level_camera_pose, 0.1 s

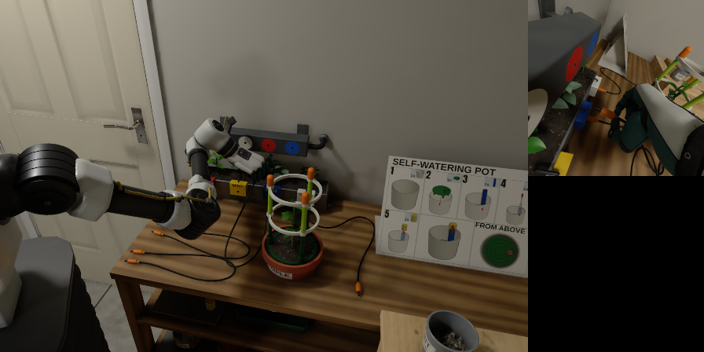R -19 667 1015, 21 96 17, 92 -13 -37, 0, tips 18 36 106, 19 53 108, 6 46 63, -10 43 56, -22 42 51. Base. Camera 823, 0 54 84, 100 0 0
R495667504521596517592487463000t500500500i500500500m500500500r500500500l500500500 B500500500

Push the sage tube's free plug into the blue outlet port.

Rt501505497i501495497m500500501r500499500l501500500 B494496502
